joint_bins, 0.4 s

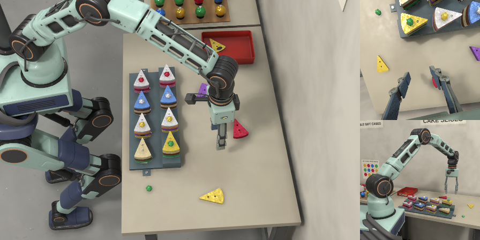R joints 38 43 3 73 -2 64 -33, 513 -355 96, 0 0 -100, 4 100 0, 61. Torso joints 223. Base. Camera 248 -1153 1365, 11 56 -82, 98 -21 -2

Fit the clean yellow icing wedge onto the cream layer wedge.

157 156 133 77 123 151 67 112 128 128 128 128
